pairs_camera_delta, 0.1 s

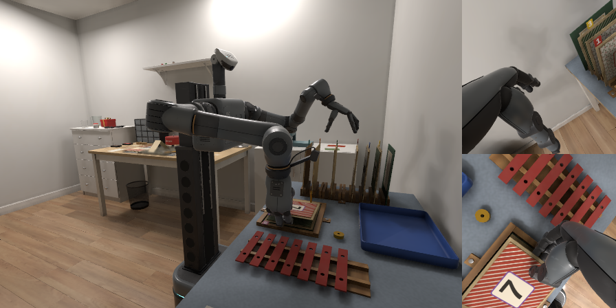R 165 168 683, 33 56 76, -28 82 -49, 18, tips 17 30 123, 25 64 124, 6 64 124, -13 42 60. L 507 -111 1096, 3 98 19, -89 -6 46, 96, tips 17 13 122, 29 -106 123, 6 -107 125, -18 -107 121. Base. Camera 348, -3 -98 -19

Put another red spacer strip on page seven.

R: position x=-6 y=+3 z=-14 rotation rx=-7.0 ry=-0.4 rz=+3.1 grip=+8 thumb thumb_x=+0 thumb_y=-4 thumb_z=+0 index index_x=+0 index_y=+4 index_z=+0 middle middle_x=+0 middle_y=+4 middle_z=+0 ring ring_x=+0 ring_y=-1 ring_z=+5 | L: position x=+0 y=+0 z=+0 | base forward=+0 left=+0 turn_left=+0.0
